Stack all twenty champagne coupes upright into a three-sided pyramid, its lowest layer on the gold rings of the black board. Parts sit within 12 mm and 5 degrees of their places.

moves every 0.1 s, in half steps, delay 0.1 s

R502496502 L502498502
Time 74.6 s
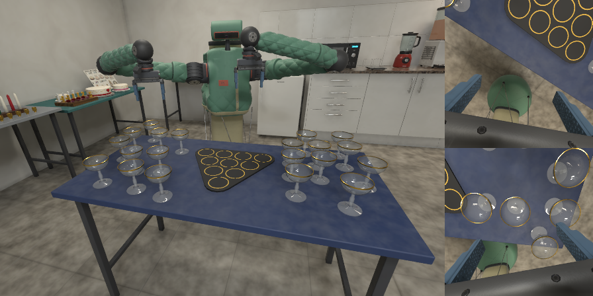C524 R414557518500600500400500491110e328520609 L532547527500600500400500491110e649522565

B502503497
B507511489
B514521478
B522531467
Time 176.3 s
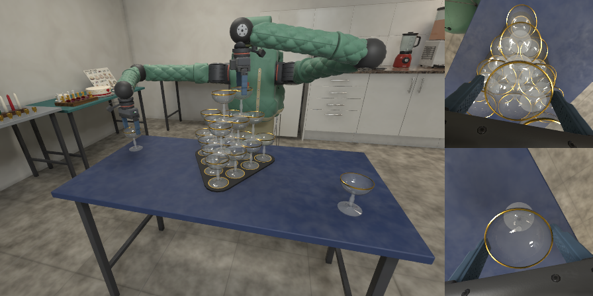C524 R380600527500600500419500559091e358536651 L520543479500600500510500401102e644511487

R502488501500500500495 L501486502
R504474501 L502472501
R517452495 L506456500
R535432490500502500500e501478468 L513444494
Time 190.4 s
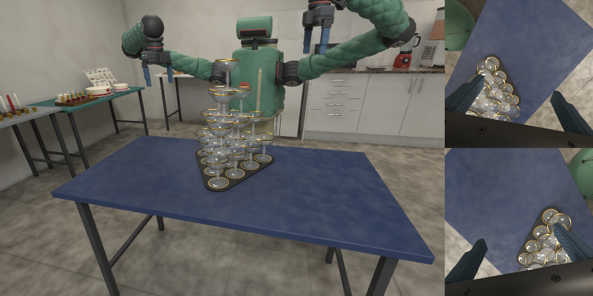C524 R434536497500600500562500578102e372498606 L578508454500600500510500401102e684491513

done
